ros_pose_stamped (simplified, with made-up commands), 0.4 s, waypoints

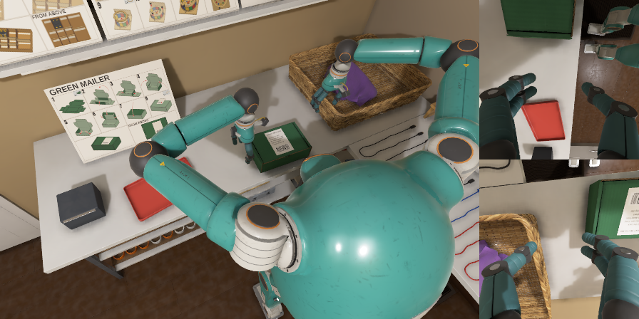R 477 -265 172, 1 1 -100, -2 100 1, 69, tips 0 -44 145, 12 43 146, -12 43 146. L 394 116 164, 2 1 -100, -100 -1 -2, 71, tips 0 44 145, 12 -44 147, -12 -43 146. Base. Camera -119 346 936, 52 -22 -83, -37 -93 2
right_pose: {position: {x: 0.4773, y: -0.2653, z: 0.1716}, orientation: {x: -0.012, y: 1.000, z: 0.004, w: 0.005}}
right_gripper: {position: 0.0693}
right_thumb: {thumb_x: 0.0000, thumb_y: -0.0437, thumb_z: 0.1454}
right_index: {index_x: 0.0115, index_y: 0.0427, index_z: 0.1463}
right_middle: {middle_x: -0.0115, middle_y: 0.0426, middle_z: 0.1464}
left_pose: {position: {x: 0.3945, y: 0.1160, z: 0.1638}, orientation: {x: -0.710, y: 0.704, z: -0.004, w: 0.009}}
left_gripper: {position: 0.0707}
left_thumb: {thumb_x: 0.0000, thumb_y: 0.0444, thumb_z: 0.1452}
left_index: {index_x: 0.0115, index_y: -0.0435, index_z: 0.1465}
left_middle: {middle_x: -0.0115, middle_y: -0.0434, middle_z: 0.1465}
base: {forward: 0.0000, left: 0.0000, turn_left: 0.000}

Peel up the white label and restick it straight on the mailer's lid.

right_pose: {position: {x: 0.4770, y: -0.2662, z: 0.1711}, orientation: {x: -0.012, y: 1.000, z: 0.003, w: 0.005}}
right_gripper: {position: 0.0698}
right_thumb: {thumb_x: 0.0000, thumb_y: -0.0440, thumb_z: 0.1454}
right_index: {index_x: 0.0115, index_y: 0.0431, index_z: 0.1463}
right_middle: {middle_x: -0.0115, middle_y: 0.0430, middle_z: 0.1464}
left_pose: {position: {x: 0.3937, y: 0.1244, z: 0.1657}, orientation: {x: -0.710, y: 0.704, z: -0.001, w: 0.008}}
left_gripper: {position: 0.0706}
left_thumb: {thumb_x: 0.0000, thumb_y: 0.0450, thumb_z: 0.1452}
left_index: {index_x: 0.0115, index_y: -0.0440, index_z: 0.1466}
left_middle: {middle_x: -0.0115, middle_y: -0.0437, middle_z: 0.1465}
